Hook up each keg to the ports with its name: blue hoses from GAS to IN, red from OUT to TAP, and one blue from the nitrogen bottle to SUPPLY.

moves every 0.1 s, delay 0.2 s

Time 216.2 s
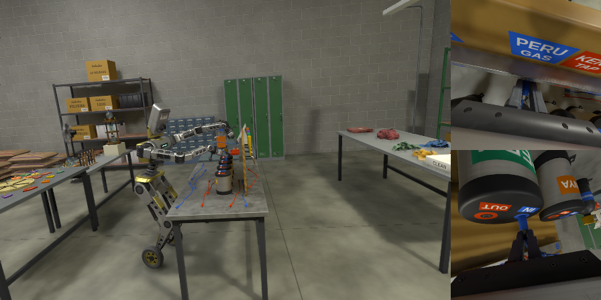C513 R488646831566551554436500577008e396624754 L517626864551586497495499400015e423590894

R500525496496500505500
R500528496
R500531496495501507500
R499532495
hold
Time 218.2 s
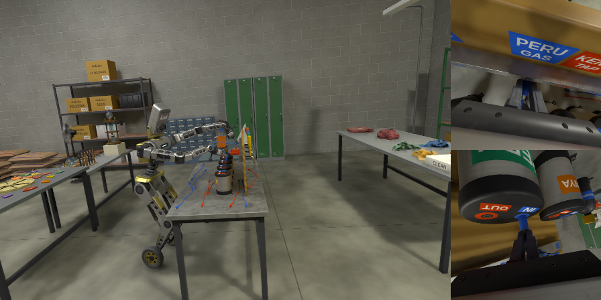C513 R488646830567550554437500578005e396624753 L517626864551586497495499400015e423590894

R499501501
hold
R499501500
hold
hold
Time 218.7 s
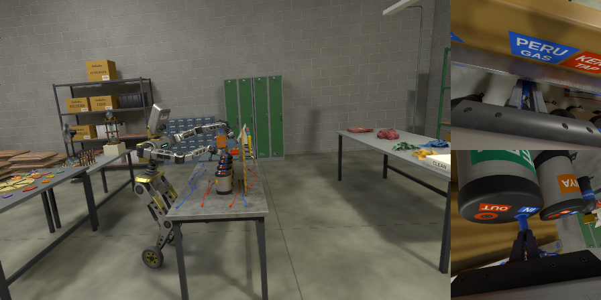C513 R487646830567550555437500578005e396625753 L517626864551586497495499400015e423590894

hold
hold
L500500500500500500500
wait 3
L500500500500500500510
L500500500500500500508
hold
hold
L499500500
L495501501
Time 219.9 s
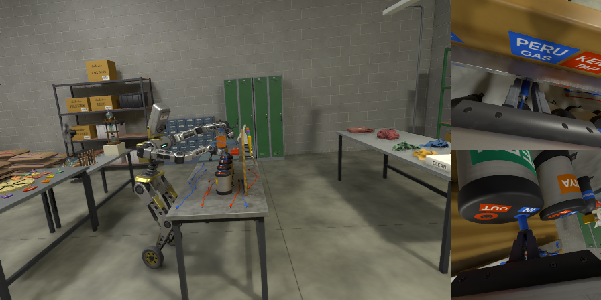C513 R487646830568550555437500578005e396625753 L517626864551586497495499400023e423590894

L489503502501500501500
L486503502
L485503501
L487503501
L490502501
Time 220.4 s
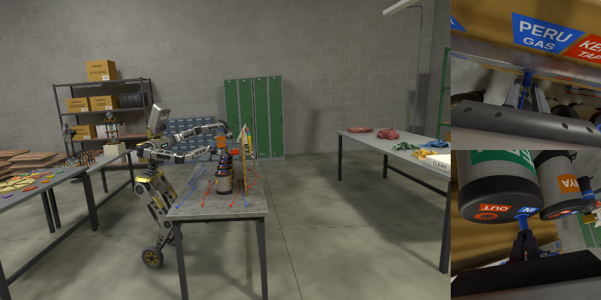C513 R487646830567550555437500578005e396625753 L512627864550586498495500400023e421590898

L494501500
hold
hold
L500500500500500500486
L500500500
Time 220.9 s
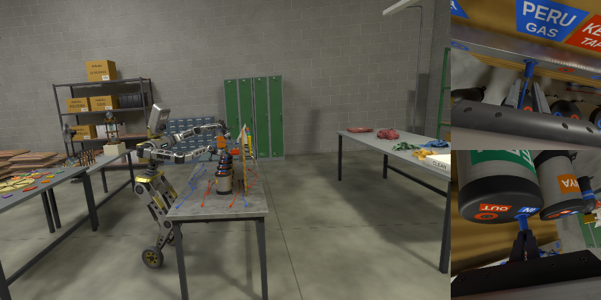C513 R487646830568550555437500578005e396625753 L508627864550586498495500400023e419591902

hold
hold
L501500500
L504500500
L507500500499500499500
